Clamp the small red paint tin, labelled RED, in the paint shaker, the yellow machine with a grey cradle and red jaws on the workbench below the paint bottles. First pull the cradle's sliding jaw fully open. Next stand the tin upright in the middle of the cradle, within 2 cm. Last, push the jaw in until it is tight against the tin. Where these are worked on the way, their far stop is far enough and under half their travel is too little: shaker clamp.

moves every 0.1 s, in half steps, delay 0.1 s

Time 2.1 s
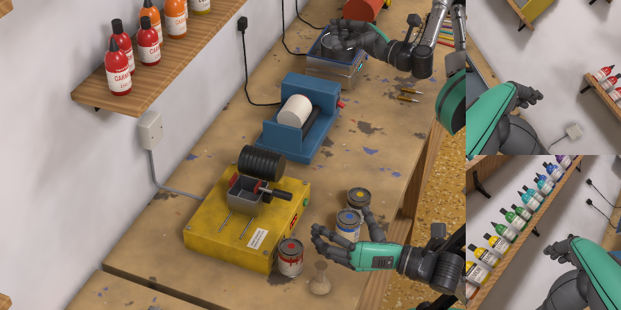C540 R552722623400502506506499600096t515488623i521606624m504606625r487607622l472604602e634718669 L542753493454500589589502546096t515512623i521394624m504394625r487393622l472396602e636821481

hold
R497504497492496497500t500506501i500494501m500494500r500494500l500496502
R493510493480488491500t500511501i500489501m500488500r500488500l500491504
R486518489466480486500t500511501i500488501m500488500r500488500
R483526486453474482500t500512500i500488500m500488500r500488500l500496502e497538534
R480528483446472480500t500512500i500489500m500488500r500488500l501494503e494546537
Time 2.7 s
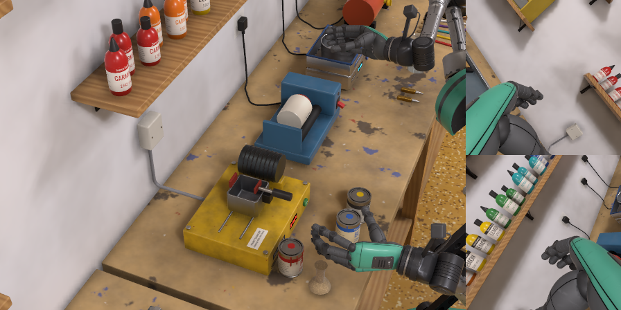C540 R550726621401510494496518598080t515499624i521593626m504594625r488594622l472596606e632722672 L542753493454500589589502546096t515512623i521394624m504394625r487393622l472396602e636821481

R482528479442472479500t500505500i500501500m500497500r500495500l501493503
R480532477441474477500t500510500i500496500m500497500r500494500l500490502
R479530479439476479500t500502500i500497500m500497500r500498500l500495501
R480530477439478479500t500504500i500497500m500495500r500496500l500496500
R483532477439480479500t500499500m500499500
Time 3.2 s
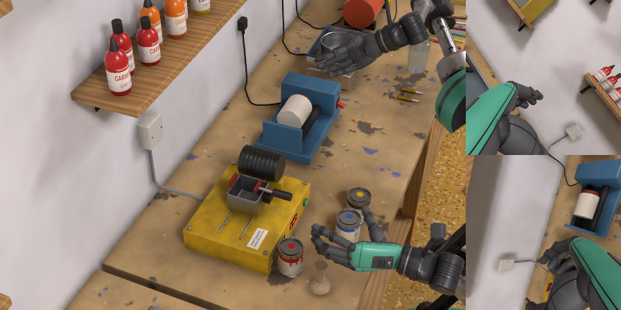C540 R544734614408516463484569571059t515511624i521585626m504585625r488584622l472586609e626738682 L542753493454500589589502546096t515512623i521394624m504394625r487393622l472396602e636821481

R484532476438482480500t501513499i500494500m500498500
R483530475438484480500t500501500i500498500
R482530473438486480500t500504500m500497500
R482532473438488480500t499494500i500500499m500499500
R482532473435490480500i500499500e443636460
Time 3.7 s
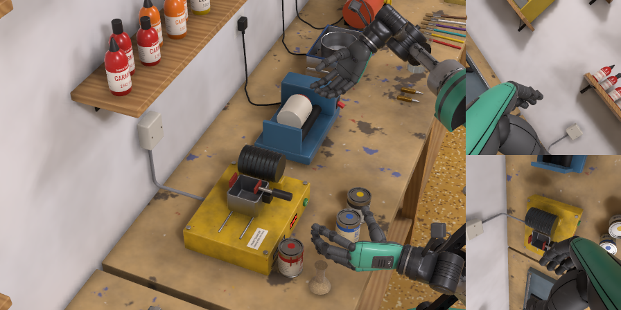C540 R540743607418504443493598517052t515516624i521583626m504582625r488582622l473584609e611766685 L542753493454500589589502546096t515512623i521394624m504394625r487393622l472396602e636821481

R483532472435492480500e469622460
R484532473435496480500e487612459
R486530472435500480500e496608453
R486528469436502479500
R486530469436504479500
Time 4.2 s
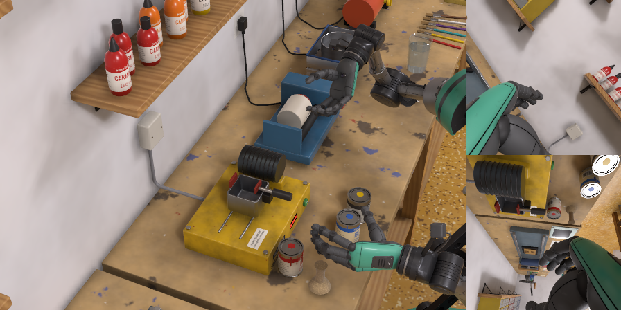C540 R535751600419483444511590457055t515512624i521581626m504582625r488582622l473584609e603799674 L542753493454500589589502546096t515512623i521394624m504394625r487393622l472396602e636821481

R486530469438508477500
R486530469438510474500
R489530466439512473500
R487530465442516470500
R487530465445518467500e517556435
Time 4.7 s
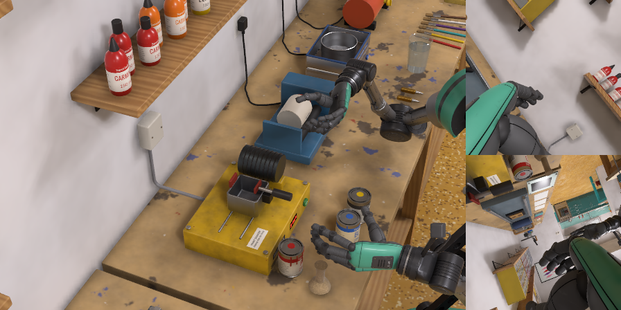C540 R531759592409476465521547414055t515512624i521581626m504582625r488582622l473584609e608821660 L542753493454500589589502546096t515512623i521394624m504394625r487393622l472396602e636821482

R486528463449520463500e510550428
R486528460453524459500e497538424
R499502501500500500500
L499500501
R499502501
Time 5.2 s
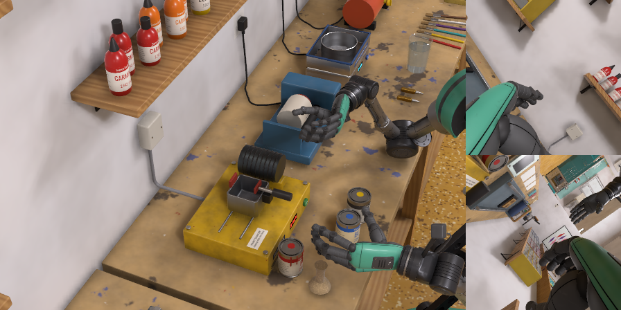C540 R528763588404483478518524404055t515512624i521581626m504582625r488582622l473584609e610829650 L543753493454500589589502546096t515512623i521394624m504394625r487393622l472396602e636821481

hold
hold
R500500503
Re501494513
Re503488523
Re503486525
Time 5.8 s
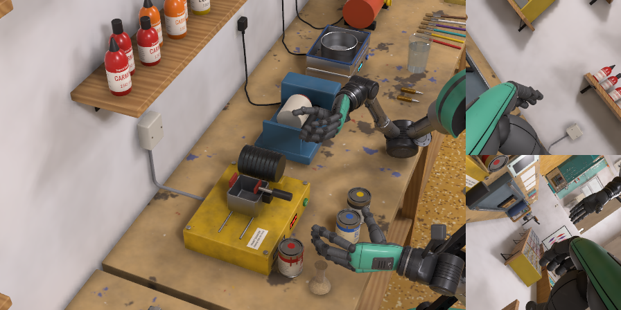C540 R529764587404483478518524405055t515512624i521581626m504582625r488582622l473584609e610829651 L542753493454500589589502546096t515512623i521394624m504394625r487393622l472396602e636821481

hold
R501500499 L501498499
hold
hold
hold
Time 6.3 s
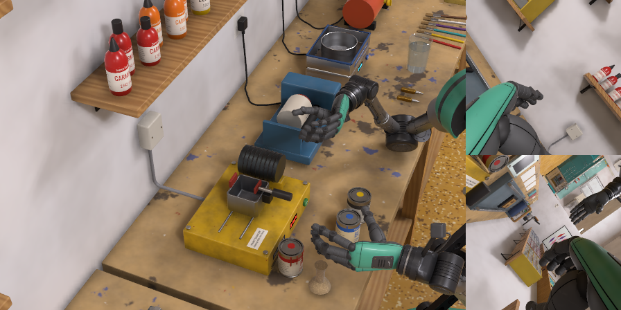C540 R528764588404483478518524405055t515512624i521581626m504582625r488582622l473584609e611827654 L542753493454500589589502546096t515512623i521394624m504394625r487393622l472396602e636821481

Re503486525
Re508466554
Re511452565
R501500501e513448564
Re513444561
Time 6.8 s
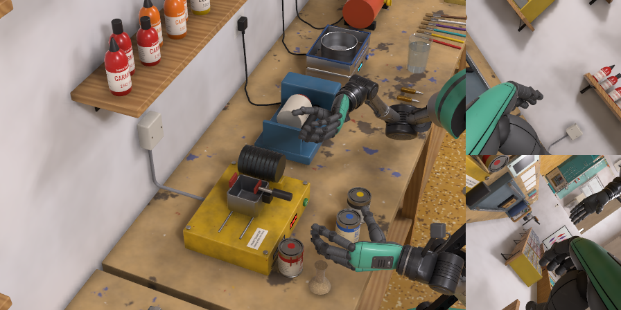C540 R528763588404483478518524405055t515512624i521581626m504582625r488582622l473584609e612821663 L542753493454500589589502546096t515512623i521394624m504394625r487393622l472396602e636821481

R500502500e511442557
Re510444547 L500500500
hold
hold
hold
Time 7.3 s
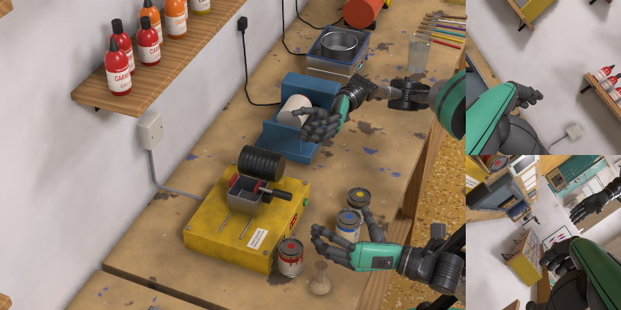C540 R528763588404483478518524405055t515512624i521581626m504582625r488582622l473584609e614808676 L542753493454500589589502546096t515512623i521394624m504394625r487393622l472396602e636821481

R499504496500502492500t500498500i500502500m500502500r500502500l500502500e493490501
R497508489499504484500
R496512482496508476500
R494516477496510470500
R493516476496510467500e456474490
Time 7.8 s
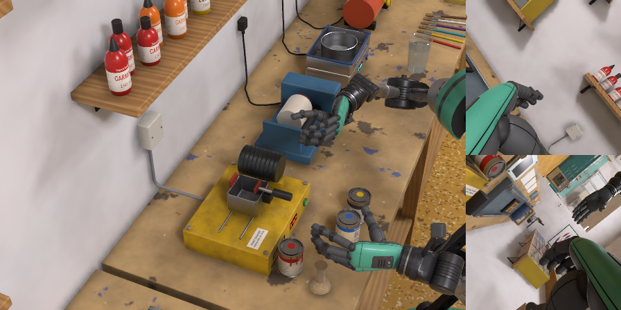C540 R528766586402493481517520404058t515510624i521583626m504584625r488584622l473586609e611806675 L542753493454500589589502546096t515512623i521394624m504394625r487393622l472396602e636821481

R493516476496510465500e453472487
R496516476496512465500e452478480
R493516476494512466500
R493518476494510466500
R492518475496510465500
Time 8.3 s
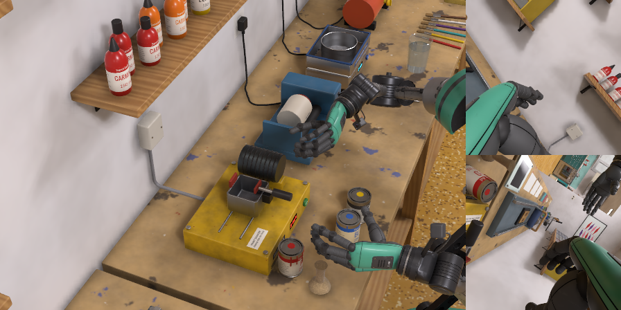C540 R526771580403523492511511401058t515510624i521583626m504584625r488584622l473586609e598800670 L542753493454500589589502546096t515512623i521394624m504394625r487393622l472396602e636821481

R492516475496510465500
R492516475494510466500
R493518476494512466500
R492516477494512466500
R492514477496510467500
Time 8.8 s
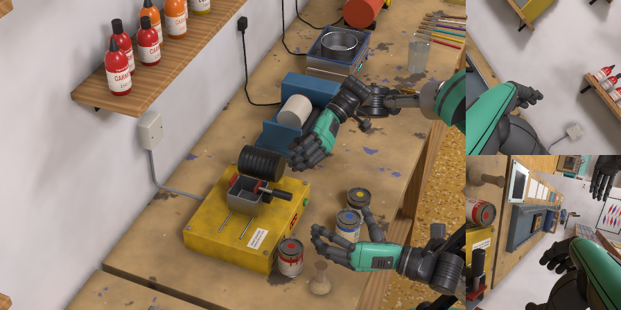C540 R523778574415553500502504400058t515510624i521583626m504584625r488584622l473586609e587800658 L542753493454500589589502546096t515512623i521394624m504394625r487393622l472396602e636821481

R492514480496508470500
R494510486496506479500
R497506492499504487500
R499502496500502494500
R499500499499502499500
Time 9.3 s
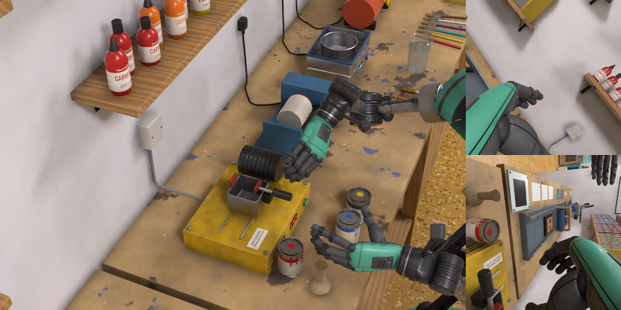C540 R522782569430571504495500400058t515510624i521583626m504584625r488584622l473586609e581800649 L542753493454500589589502546096t515512623i521394624m504394625r487393622l472396602e636821481

hold
hold
R499520504t500504500i500498500m500497500r500497500l500497500
R494544508t500506500i500496500m500495500r500495500l500495500
R490564513i500496500m500495500r500495500l500495500
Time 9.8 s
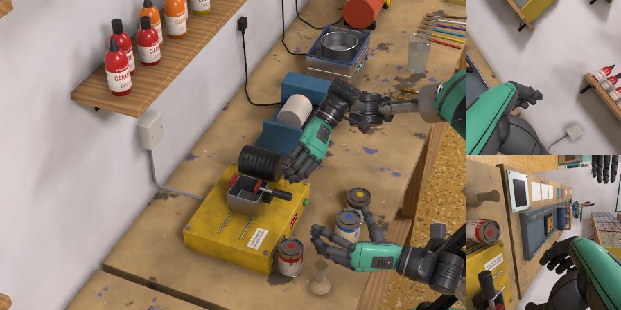C540 R522784569431572504494500400057t515511624i521583626m504583625r488584622l473586609e581801649 L542753493454500589589502546096t515512623i521394624m504394625r487393622l472396602e636821481

R487574513500502500500t500505500i500495500m500495500r500495500l500495500
R489574511t500504500i500495500m500495500r500495500l500495500
R492564508i500494500m500495500r500495500l500495500
R494550506t500503500i500494500m500495500r500495500l500495500
R496536504t500504500i500494500m500495500r500495500l500495500
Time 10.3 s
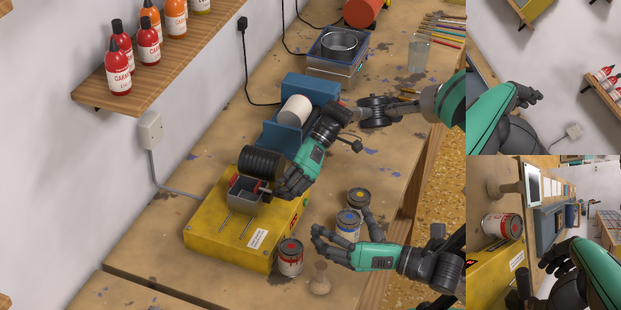C540 R519802572431572505494500400042t515518624i521575626m504575625r488575622l473577609e589807655 L542753493454500589589502546096t515512623i521394624m504394625r487393622l472396602e636821481

R499520501i500493500m500495500r500495500l500495500
Rt500504500i500493500m500495500r500495500l500495500e501496507
Rt500504500i500493500m500495500r500495500l500495500
Rt500504500i500493500m500495500r500495500l500495500
Rt500504500i500498499m500495500r500495500l500495500
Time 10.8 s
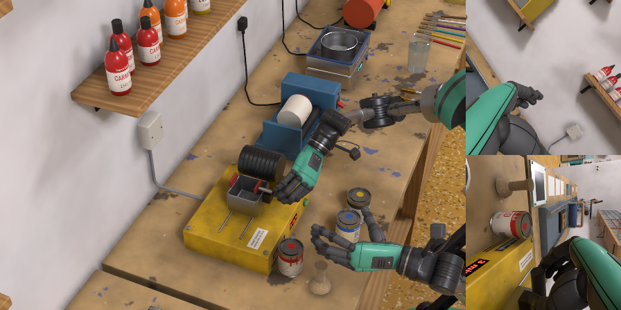C540 R518807573431572505494500400028t515523624i521565626m504567625r488567622l473569609e591808657 L542753493454500589589502546096t515512623i521394624m504394625r487393622l472396602e636821481

R501498501t500504500m500495500r500495500l500495500
Rt500499500m500495500r500495500l500495500
Rt500499500m500495500r500494500l500495500
Rm500495500r500495500l500495500
R504500499t501513497i500494498m500498498r500497500l500498500
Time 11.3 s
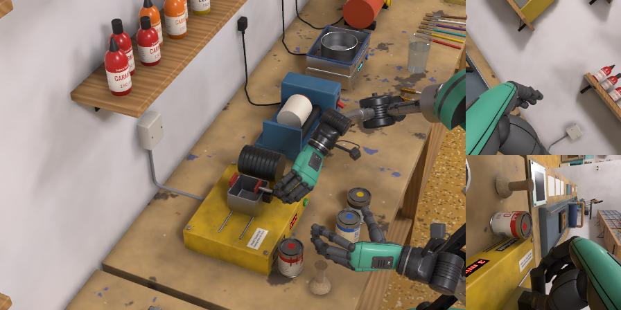C540 R518807573431572505494500400022t515525624i521565625m504559626r488559622l473561609e591808657 L542753493454500589589502546096t515512623i521394624m504394625r487393622l472396602e636821481

R510500496t502525493i499488497m500496497
R516500493i499488496
R521500490t503524492i499486496m500495498
R527498487t504526490i500484494m501494497
R530498484t504528488i500482493 L504498499
